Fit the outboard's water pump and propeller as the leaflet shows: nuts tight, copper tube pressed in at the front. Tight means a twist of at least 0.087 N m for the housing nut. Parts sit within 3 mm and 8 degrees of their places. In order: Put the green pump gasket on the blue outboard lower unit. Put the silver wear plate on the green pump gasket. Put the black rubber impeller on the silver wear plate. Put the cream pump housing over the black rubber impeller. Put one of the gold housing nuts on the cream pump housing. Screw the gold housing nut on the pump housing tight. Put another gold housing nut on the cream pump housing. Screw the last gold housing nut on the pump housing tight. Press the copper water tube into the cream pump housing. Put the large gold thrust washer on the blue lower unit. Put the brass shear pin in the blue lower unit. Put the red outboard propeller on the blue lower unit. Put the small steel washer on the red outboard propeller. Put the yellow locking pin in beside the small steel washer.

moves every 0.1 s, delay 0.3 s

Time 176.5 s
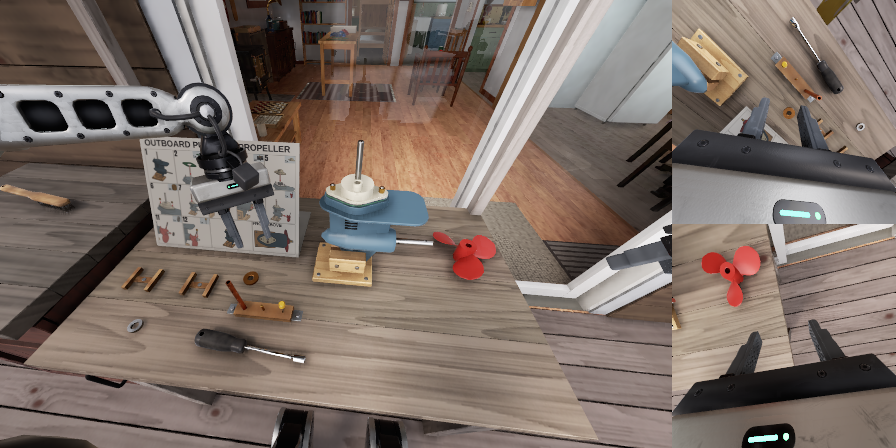C545 R613573302503594534600500492066e625543216 L456583319511597478411500454040e392519293 E505545

L490514490
L497505497
hold
hold
hold
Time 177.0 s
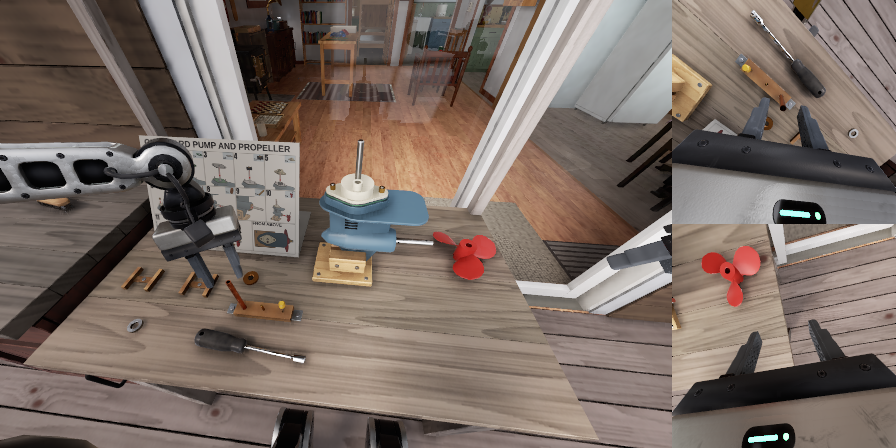C545 R613573302503594534600500492066e625543216 L444594307511597477409501459040e380526281 E505545

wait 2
L499512501
L499524501500499501500
L499527500
L500522500500500500500
L500513500
hold
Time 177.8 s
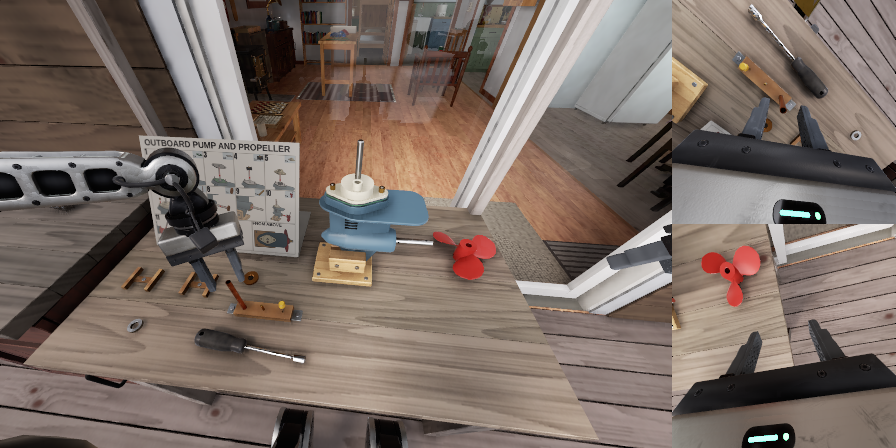C545 R613573302503594534600500492066e625543216 L444599308510597476409500459040e381527282 E505545

hold
L500499500500500500460
hold
hold
hold
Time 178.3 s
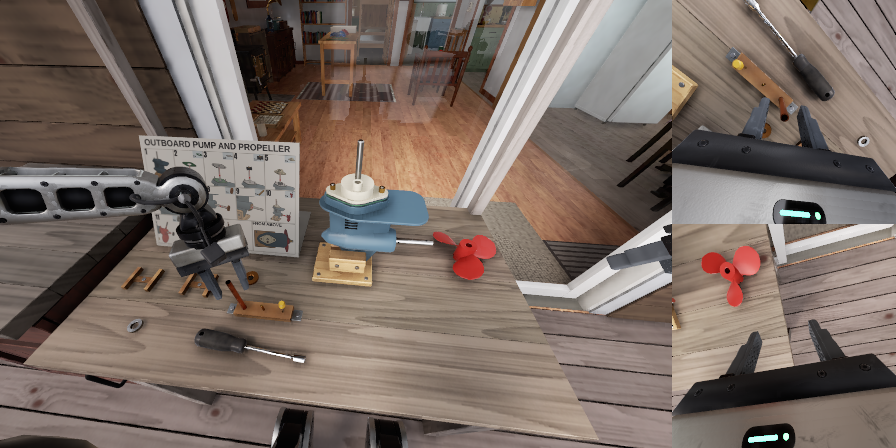C545 R613573302503594534600500492066e625543216 L444605308510597476409500459040e381530283 E505545

hold
hold
L500492500
L500483500
L500477500e499490497
L502476501500499500500e499489498
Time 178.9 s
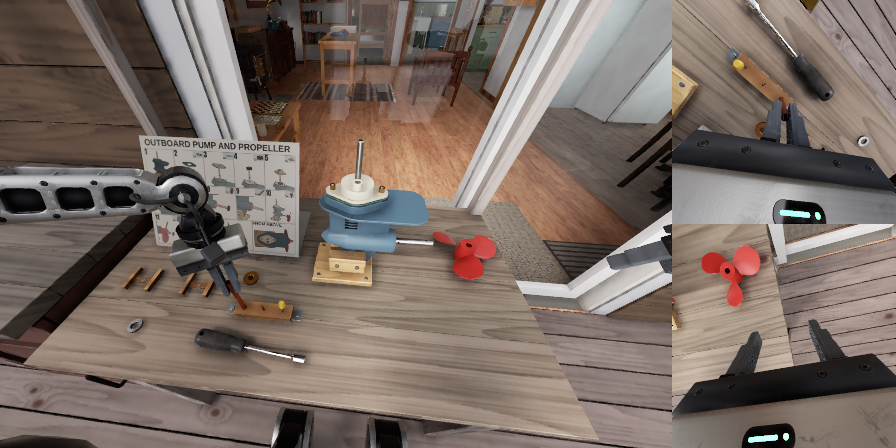C545 R613573302503594534600500492066e625543216 L444605308510597476409500459009e381530283 E505545

L510473505500495500500e504489504
L520470509501491501500
L530464514501487501500
L536458517501484500500
L538456518501483500500
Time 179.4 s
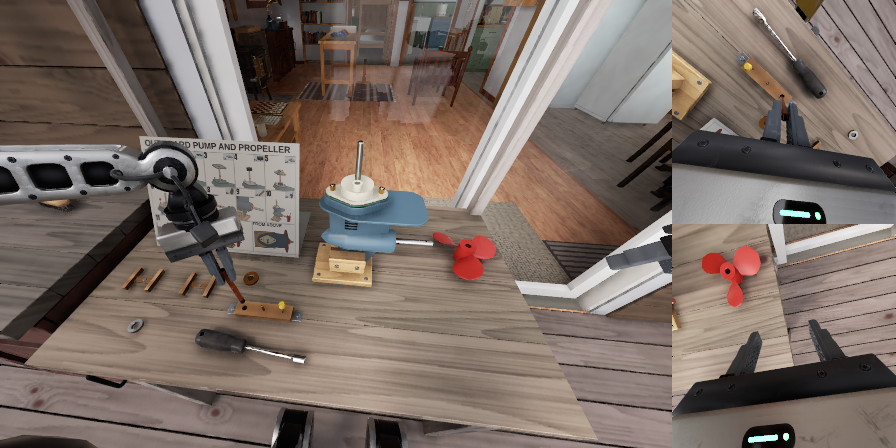C545 R613573303503594534600500492066e625543216 L446593309511597477410500456009e381525282 E505545

L539456518502482500500e527475519
L540456518501481500500e529473517
L540457518501480500500e531474515
L540457518501480500500e533474513
L540457519500479499500
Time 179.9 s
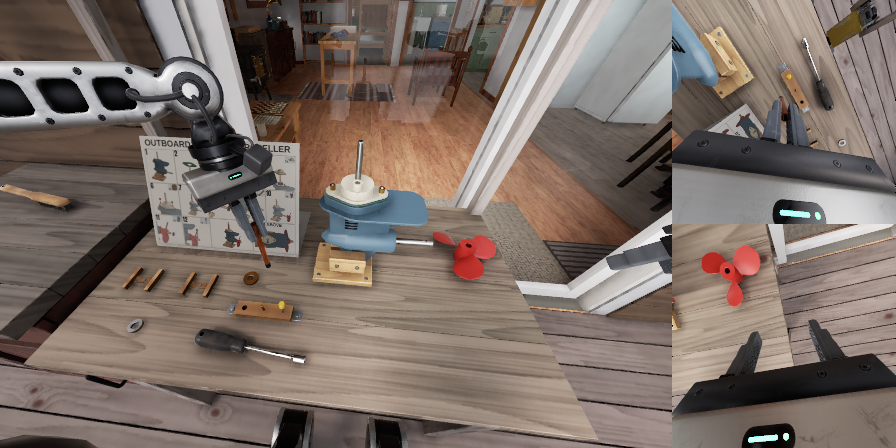C545 R613573302503594534600500492066e625543216 L464571317516597483427500432009e393515293 E505545

L540457519500479499500
L539459518500479499500
L537462517500479498500
L533467516500481498500
L526477512500485498500
